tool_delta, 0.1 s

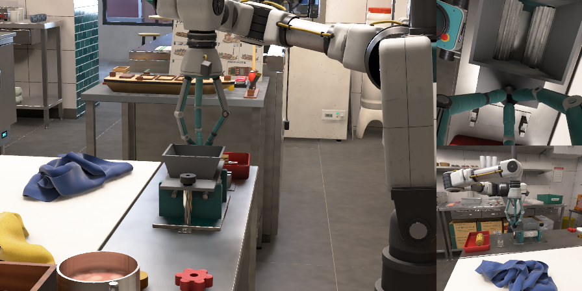R -31 343 1468, 0 100 0, -92 0 38, 10, tips 0 -11 200, 10 6 200, -10 5 200. Base. Camera 1309, 0 23 97, 100 -2 0

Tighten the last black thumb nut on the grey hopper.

R500500510500500500501t500500500i499501500m500500500 B500500500
